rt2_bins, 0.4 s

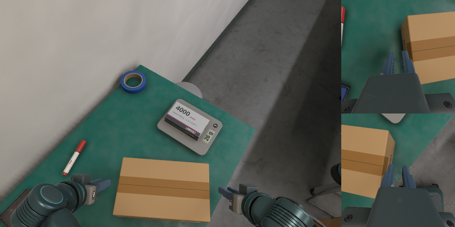R 522 109 913, 40 8 -91, -18 -97 -16, 16. L 610 457 912, 32 -25 -91, -30 -94 16, 16. Camera 460 313 1545, 47 -13 -87, -19 -98 4

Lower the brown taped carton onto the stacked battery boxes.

0 129 128 102 128 129 128 204 128 128 101 129 129 128 205
